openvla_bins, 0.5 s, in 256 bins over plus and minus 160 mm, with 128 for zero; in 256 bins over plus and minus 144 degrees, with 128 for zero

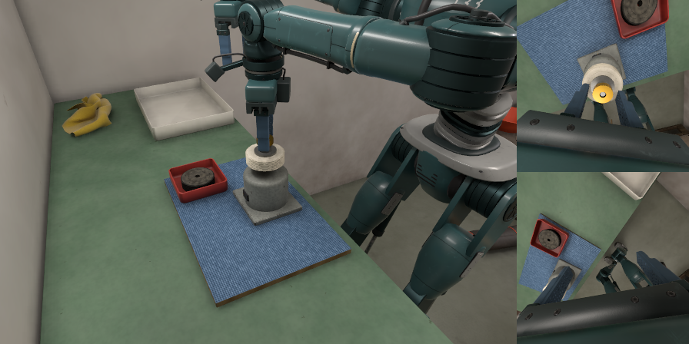R -48 -271 819, 4 83 56, 33 -54 77, 110. L 14 -66 666, 4 83 56, 15 -56 81, 47. Base. Camera 489, -3 -83 -56

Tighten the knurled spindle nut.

128 128 128 128 128 128 255 136 104 101 128 128 128 253 128 128 128
